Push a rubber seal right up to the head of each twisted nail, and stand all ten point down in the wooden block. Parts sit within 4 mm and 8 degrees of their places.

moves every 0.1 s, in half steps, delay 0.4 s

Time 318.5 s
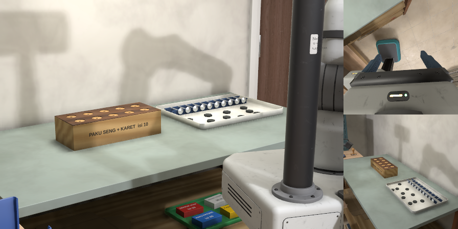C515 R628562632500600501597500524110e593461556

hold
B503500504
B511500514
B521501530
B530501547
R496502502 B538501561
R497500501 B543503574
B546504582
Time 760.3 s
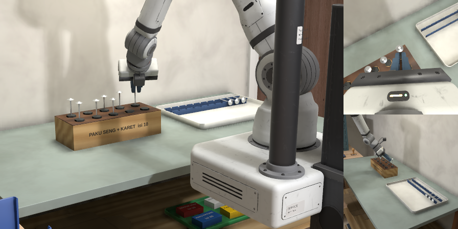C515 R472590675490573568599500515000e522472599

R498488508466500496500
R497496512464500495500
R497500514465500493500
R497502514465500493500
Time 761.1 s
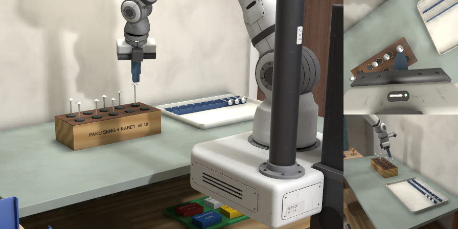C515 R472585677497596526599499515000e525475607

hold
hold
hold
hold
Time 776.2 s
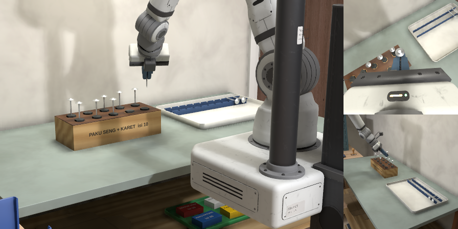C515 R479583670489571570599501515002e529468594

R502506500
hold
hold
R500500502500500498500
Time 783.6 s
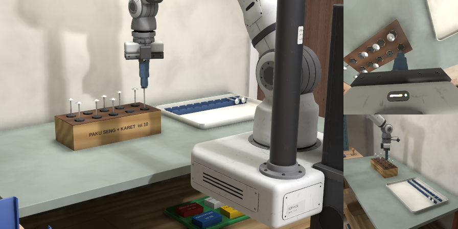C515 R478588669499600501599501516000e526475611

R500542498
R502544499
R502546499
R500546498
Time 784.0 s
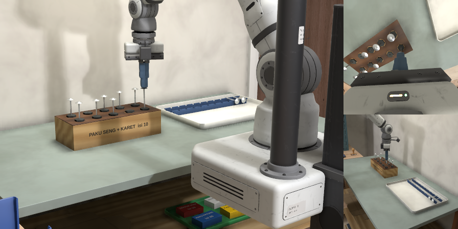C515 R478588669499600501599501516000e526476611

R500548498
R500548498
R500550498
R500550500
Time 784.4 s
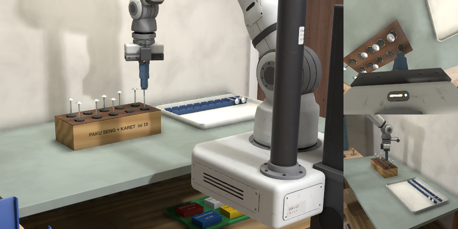C515 R478589669499600501599501516000e526476611

R500550498
R500550498
hold
hold
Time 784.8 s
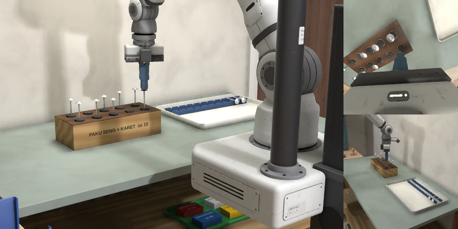C515 R478590669499600501599501516000e526476611

hold
hold
hold
hold
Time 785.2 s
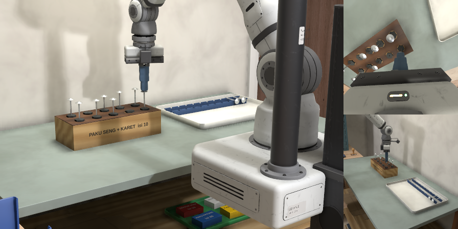C515 R478591669499600501599501516000e525477612

hold
hold
R500522500
R502504500497502497518
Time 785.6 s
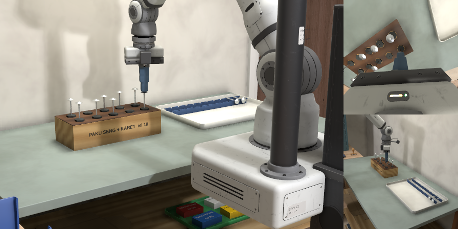C515 R478591669499600501599501516000e525477612

R503482503496512499500
R509462506494522500500
R520462517491530502500
R530480528489534501500
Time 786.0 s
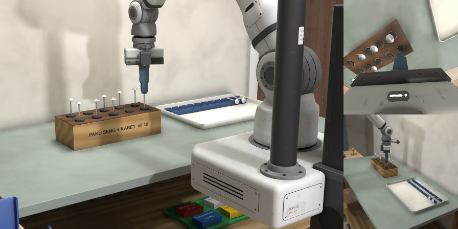C515 R478592669500600500599500516000e525477612

R534496535490536500500
R536500536490536500500
R534500535491536502500
R536500538491536502500
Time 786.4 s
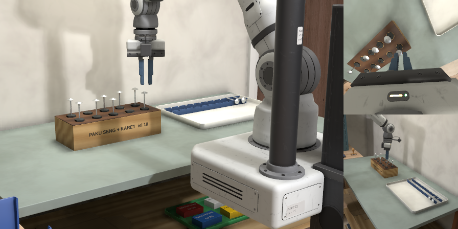C515 R481585672499600495600501498018e529476613

R534500537491536504500
R534500537490536506500
R534500537490536506500
R536500538491534504500
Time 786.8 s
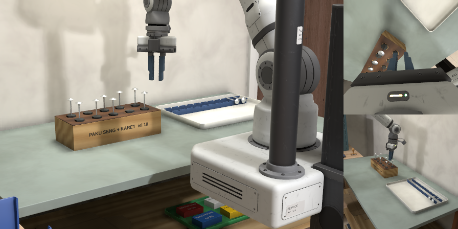C515 R489585680496599488596500471018e532478619

R534500537493534504500
R534500537493536504500
R534500537492536506500
R533502539494536509500
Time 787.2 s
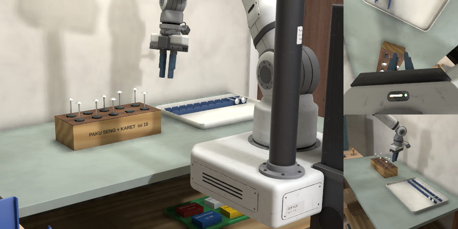C515 R496585688488598483585501447018e537481625

R533502539496536509500
R533504539496534509500
R533504539494534509500
R533506541494536509500
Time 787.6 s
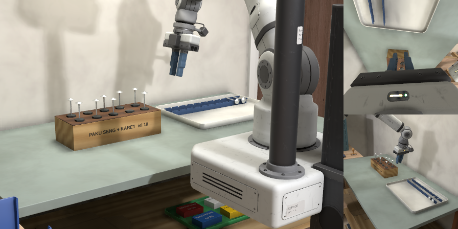C515 R504585697479596481567500426018e543483631

R533508541496536509500
R533510541498536510500
R531510541498536510500
R531512541500536510500
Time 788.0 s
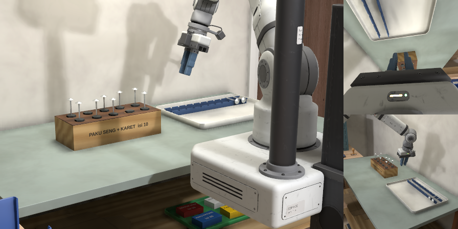C515 R511585705468593484545500411018e548486635

R533514541500534510500
R533512541500534510500
R533512541500536510500
R535514542500536508500
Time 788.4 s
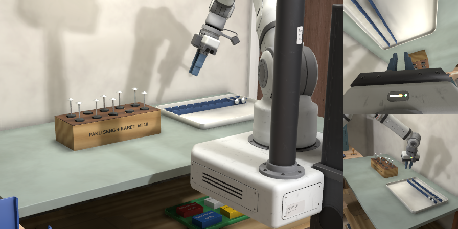C515 R518587714458590492520500402018e554489639

R535514542502536509500
R534512544504536509500
R535512542504536509500
R535514542504536509500
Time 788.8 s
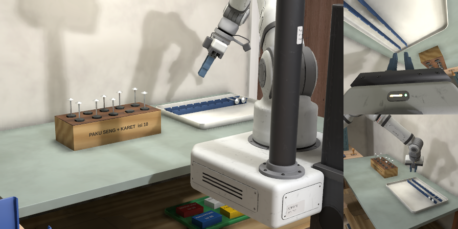C515 R525590723450587503493500400018e559492642

R534514544504536509500
R536512544506536510500
R537512542506536510500
R537514542506536508500
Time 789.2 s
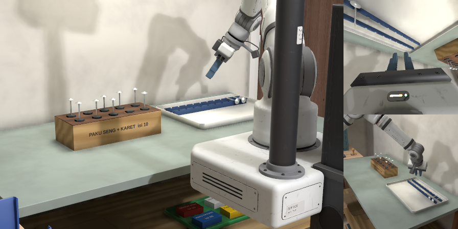C515 R533593733447583519467501406018e564494644

R536514544508534508500
R537514542508534508500
R537518540506536508500
R536526538507536506500
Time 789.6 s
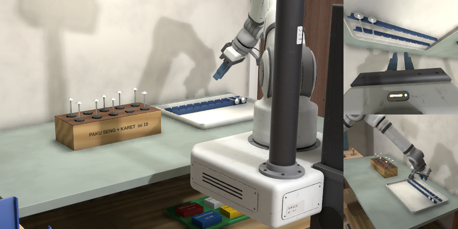C515 R541596742449578536443500418018e567496646

R531538534507526504500
R524550527503516503500
R515550516501508502500
R506540508
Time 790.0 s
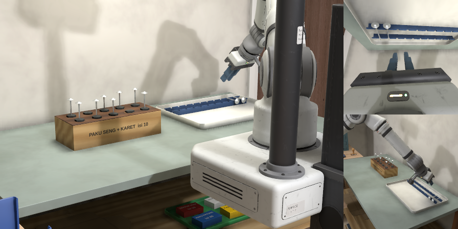C515 R549600751456573552423500436018e569500648

R501520502
hold
hold
hold
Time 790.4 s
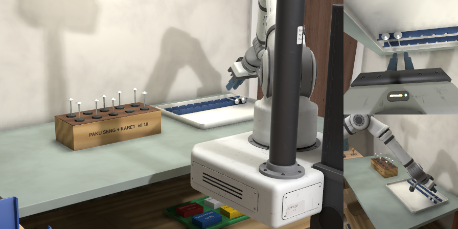C515 R553610756460571558417499444018e571507653

R499518498
R499534498
R498536500
R500524502
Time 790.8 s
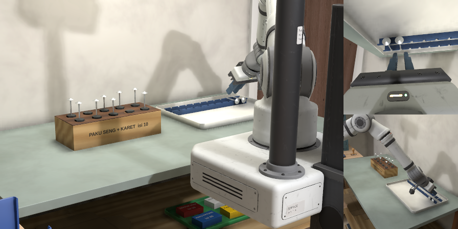C515 R554612756460571559417500444018e571508653

R500514498
R500508498
hold
hold
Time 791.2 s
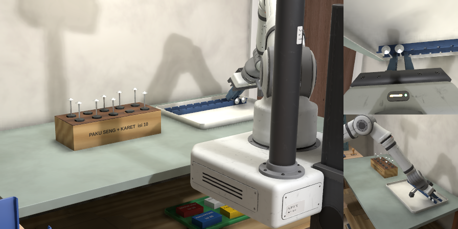C515 R553618756460571559417500444018e571512655

R500498500500500498482
hold
R500500500
hold
hold
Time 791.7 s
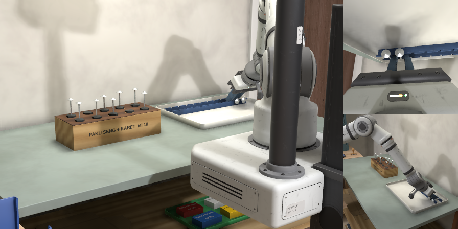C515 R553619756461571559417500444018e571512655

hold
hold
R500486500
R500470500500496500500
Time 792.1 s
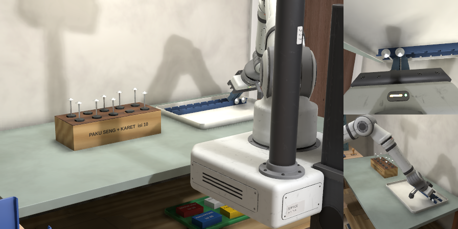C515 R553619756461571559417500444002e570512655

R499452498495484495500
R497442495490474489500
R500436494487470486500
R500436492485468486500
R501436494485466486500
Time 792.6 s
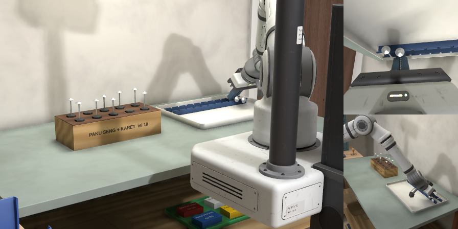C515 R553615756460571557418501442002e571509654

R500438492487466484500
R497440487487468484500
R492438483489468485500
R485444476492468483500
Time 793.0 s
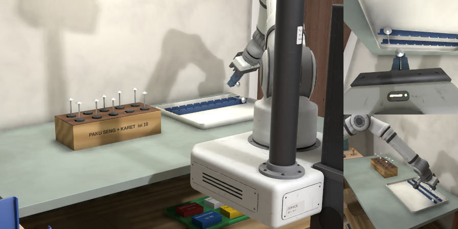C515 R553601755456580540434502425002e571506652

R477452467492468482500
R467462459494468482500
R463474451494468482500
R459486449494466482500
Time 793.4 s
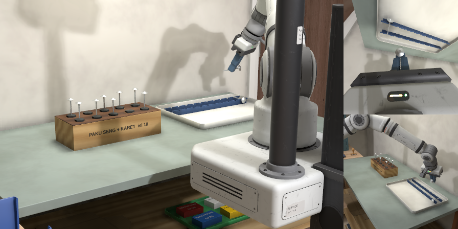C515 R552588752458588523454501411002e569504651

R459494449492466482500
R459500449495468480500
R459502449499468481500
R459500449501468482500
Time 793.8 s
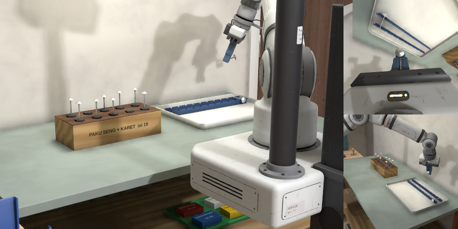C515 R545581742467594510477502403002e562498647

R459500449502468482500
R461500451502468482500
R461500451503468480500
R461500451503468480500
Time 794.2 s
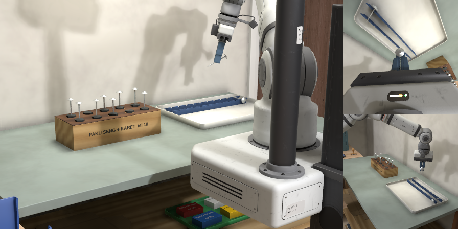C515 R536581731480598501502501400002e555493642

R459498450502468482500
R460498453504468483500
R460500455508468484500
R460500455510468484500
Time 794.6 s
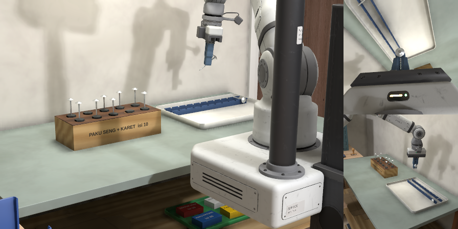C515 R527581721494600500526502403002e547487635

R460498455510468484500
R458498454510468484500
R458498454510468486500
R458498454512468486500
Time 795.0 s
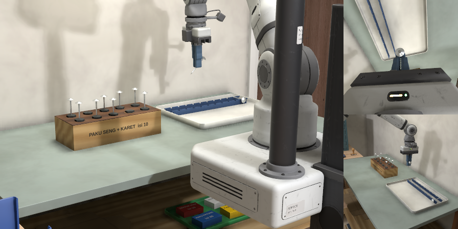C515 R518581711507600505548501413002e541481627

R457498456514468487500
R457498456514468487500
R455500456515468489500
R455498458517468492500
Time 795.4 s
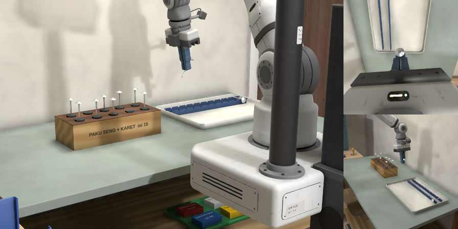C515 R509581701516597516568501427002e535476618

R455498458517468492500
R455496458517468492500
R453498455517468492500
R453498455517468492500
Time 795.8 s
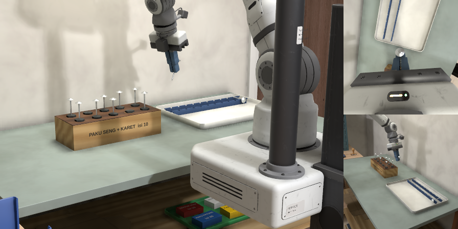C515 R499581691519593531584501446002e532473609

R453498457518468494500
R451496457517466498500
R452496455516466500500
R452498455518468501500
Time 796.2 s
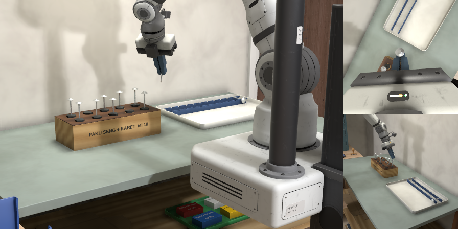C515 R489580682515587547595501467002e529470601

R449498456519468499500
R449502456519468499500
R454512460518470501500
R470542472512480501500
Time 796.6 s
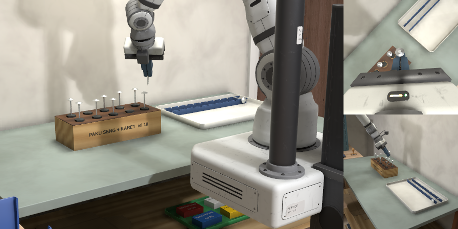C515 R479580672504579561600502492002e528468594

R485570486
R493568496
R498548500
R502522499
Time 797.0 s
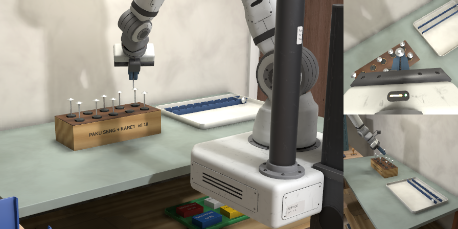C515 R468582663489570570599501514002e523469591

hold
hold
hold
hold
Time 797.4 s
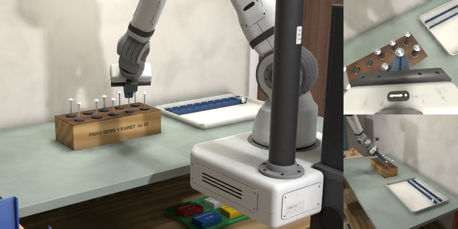C515 R467594662488570571599501516002e516474595

R502500499498500500500
R502506499
R500510500
R498510500
R498506501
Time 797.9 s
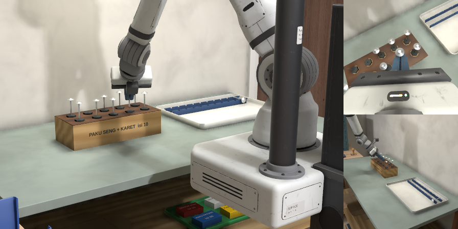C515 R467594662488570570599501516002e516474595

hold
R500502500
hold
hold
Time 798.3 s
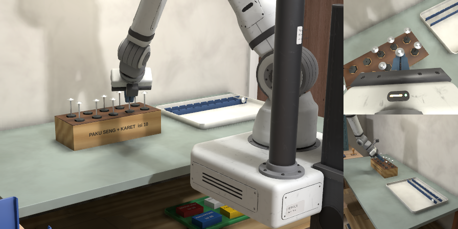C515 R467596662489571570599500516002e515475596

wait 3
R500504500
R500508500
R500510500
R500514502498500500500
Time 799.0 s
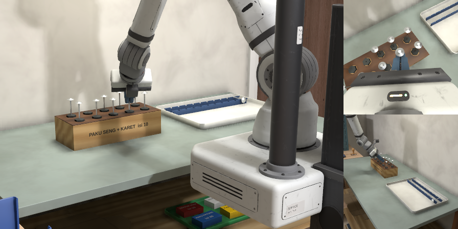C515 R467597662489571570599501516002e514475596

hold
hold
hold
hold
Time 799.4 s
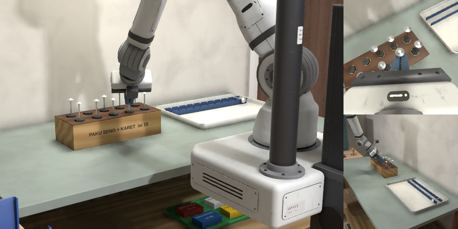C515 R467597662489570570599501515002e513476596

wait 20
R500506502
R500500500500500500513
R500498500
hold
hold
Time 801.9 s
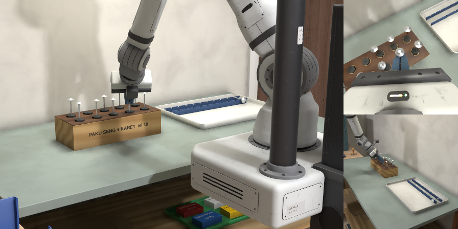C515 R467598662489570570599501515002e514476596

hold
hold
R500498498
R502490490
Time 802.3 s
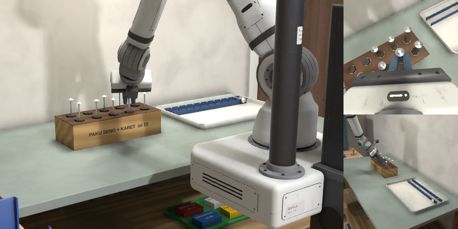C515 R467597662489570570599501515015e514476596

R503480480500500500485
R505468470498500500500
R506462468494500499500
R506468477483500496500
R505478487471500493500
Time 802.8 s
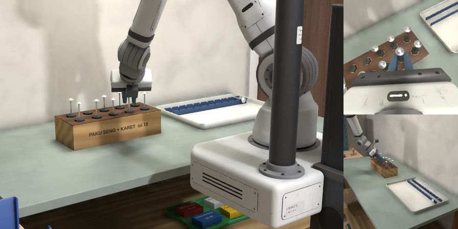C515 R467595660489570570599501516015e515474594

R501480496467502494500
R499480498464500495500
R497484503464500495500
R499490512465500493500
